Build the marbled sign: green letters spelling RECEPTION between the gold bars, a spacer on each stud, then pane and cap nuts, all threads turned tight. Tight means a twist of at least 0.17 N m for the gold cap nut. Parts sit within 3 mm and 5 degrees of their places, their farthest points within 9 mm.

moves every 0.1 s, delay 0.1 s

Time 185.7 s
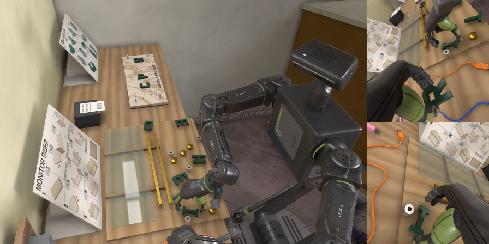C541 R509736405499600499402499521070t515504624i524589625m506589625r490540566l478539559e530680474 L505719357500600500545500411036t515479624i524428625m507428625r490458556l478458551e588680331

R501507499
R501505499
hold
R501502499501500500500
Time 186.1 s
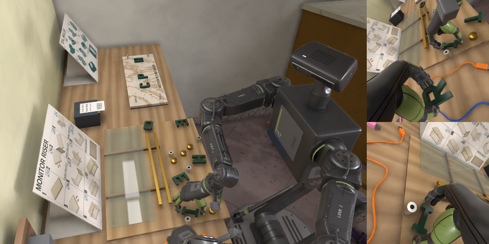C541 R509738405499600499402499521070t515504624i524589625m506589625r490540566l478539559e530683474 L505719357500600500545500411036t515479624i524428625m507428625r490458556l478458551e588681331

hold
Lt504472492r500499499
Rt500506500i500494500m500495500
hold
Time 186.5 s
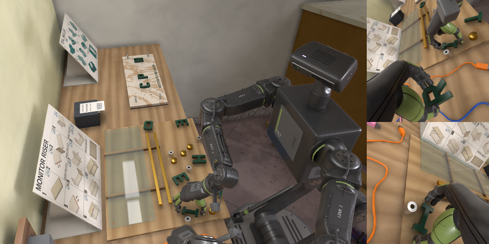C541 R509738405499600500402499521067t515506624i524588625m506588625r490540566l478539559e530683474 L505719357500600500545500411036t516479624i524428625m507428625r490457556l478458551e588681331

Ri500494500m500495500
Rt500505500i500495500m500495500
Ri500495500m500495500
Rt500499500i500499500m500495500
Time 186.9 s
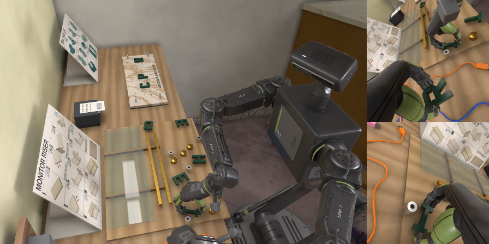C541 R509738405499600500402499521056t515511624i524581625m506582626r490540566l478539559e530683474 L505719357500600500545500411036t516479624i524428625m507428625r490457556l478458551e588681331

Rt500504500i500498500m500498499
Rt501517498i499493499m500494498r500500498l501500498 Lt501472492i499515496
Rt501528496i499488499m500490498r500500497
Rt502530494i499486498m500487497l501500497
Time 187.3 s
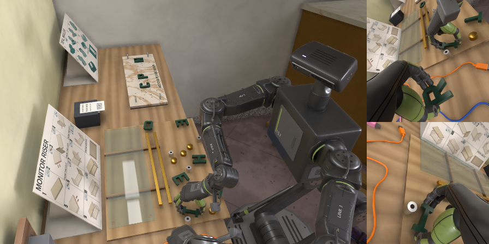C541 R509738405499600500402499521053t515513624i524580625m506581625r490540564l479539558e530683474 L505719357500600500545500411036t515479624i524428625m507428625r490457556l478458551e588681331

Rt502530494i499484498m500485497r500500497
Rr500500497l500500498
Ri498483498r500500497l500500498
Rr500500497l500500498
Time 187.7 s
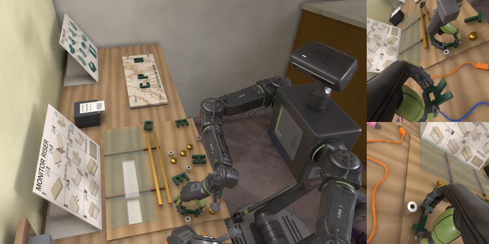C541 R509738405499600500402499521052t515513624i524580625m507580625r490540561l479540555e530683474 L505719357500600500545500411036t515479624i524429625m507428625r490457556l478458551e588681331

hold
R501500499r500501497l500501498
R501497499
R500492499
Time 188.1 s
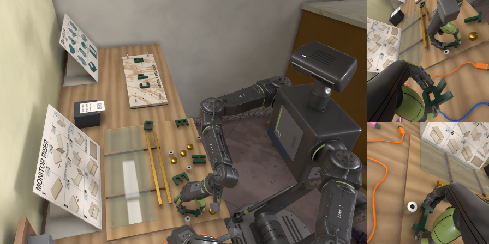C541 R509737405499600500402499521052t515513625i524580626m507580625r491541558l479540553e530682474 L505719357500600500545500411036t515479624i524429625m507428625r490457556l478458551e588681331

R500484499i499484497r499501498l500501499
R501477499
R501475498
R501476499r500502499l500501499
